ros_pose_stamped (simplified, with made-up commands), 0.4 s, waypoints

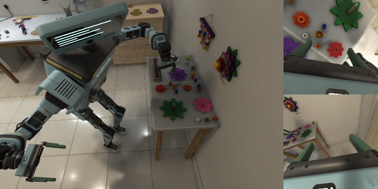R 202 -501 259, 89 31 -34, 29 -95 -9, 110. L 491 242 110, 28 -40 -88, -67 -73 12, 110. Base. Camera 606 -534 881, -24 58 -78, 94 33 -5
right_pose: {position: {x: 0.2018, y: -0.5010, z: 0.2595}, orientation: {x: -0.813, y: -0.095, z: -0.562, w: 0.122}}
right_gripper: {position: 0.1100}
left_pose: {position: {x: 0.4909, y: 0.2421, z: 0.1098}, orientation: {x: 0.908, y: -0.336, z: 0.205, w: 0.142}}
left_gripper: {position: 0.1100}
base: {forward: 0.0000, left: 0.0000, turn_left: 0.000}

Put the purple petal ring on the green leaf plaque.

right_pose: {position: {x: 0.2019, y: -0.5010, z: 0.2594}, orientation: {x: -0.813, y: -0.095, z: -0.562, w: 0.122}}
left_pose: {position: {x: 0.5379, y: 0.3780, z: 0.0852}, orientation: {x: 0.953, y: -0.134, z: 0.269, w: 0.040}}
base: {forward: -0.0002, left: 0.0002, turn_left: 0.000}
